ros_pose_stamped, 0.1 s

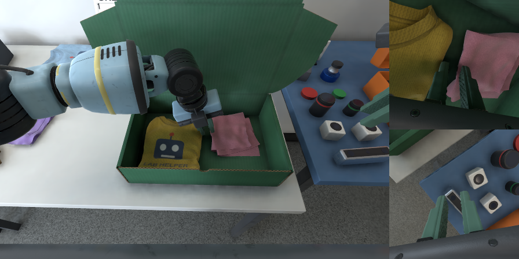R 427 -322 989, 20 1 -98, 92 -35 19, 19. L 515 -34 821, 4 -28 -96, 12 -95 29, 16. Base. Head 0 54. Camera 201 0 1258, 58 0 -81, 0 -100 0
right_pose: {position: {x: 0.4271, y: -0.3219, z: 0.9892}, orientation: {x: 0.817, y: 0.568, z: 0.086, w: 0.056}}
right_gripper: {position: 0.0190}
left_pose: {position: {x: 0.5150, y: -0.0339, z: 0.8208}, orientation: {x: 0.988, y: 0.061, z: 0.014, w: 0.144}}
left_gripper: {position: 0.0164}
base: {forward: 0.0000, left: 0.0000, turn_left: 0.000}
head: {pan: 0.001, tilt: 0.950}

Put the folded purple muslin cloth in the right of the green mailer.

right_pose: {position: {x: 0.4270, y: -0.3218, z: 0.9890}, orientation: {x: 0.817, y: 0.568, z: 0.086, w: 0.056}}
left_pose: {position: {x: 0.5135, y: -0.0271, z: 0.8391}, orientation: {x: 0.990, y: 0.060, z: 0.018, w: 0.128}}
